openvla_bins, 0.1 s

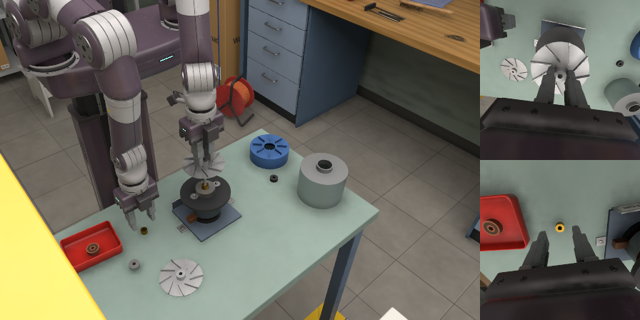R -254 154 1083, -2 75 66, 77 -41 49, 43. L -90 -7 1028, -2 75 66, 77 -41 49, 21. Base. Camera 886, 2 -75 -66

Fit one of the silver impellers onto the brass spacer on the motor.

128 128 128 128 128 128 116 128 128 128 128 128 128 0 128 128 128
